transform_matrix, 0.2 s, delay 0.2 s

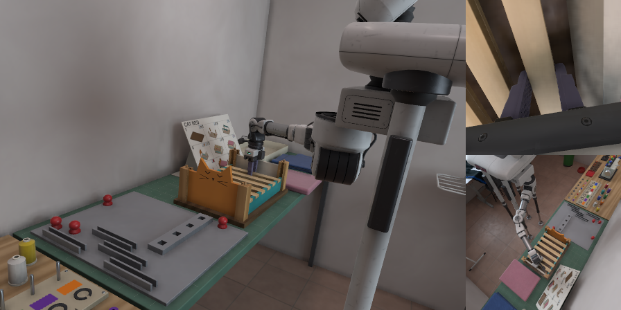R 682 -518 834, 0 0 -100, 0 -100 0, 29. Base. Camera 100 805 1318, 44 -85 -27, -87 -48 10
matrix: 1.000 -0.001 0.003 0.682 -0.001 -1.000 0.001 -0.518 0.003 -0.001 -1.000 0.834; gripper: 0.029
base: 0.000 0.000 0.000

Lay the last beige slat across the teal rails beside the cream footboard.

gripper: 0.040
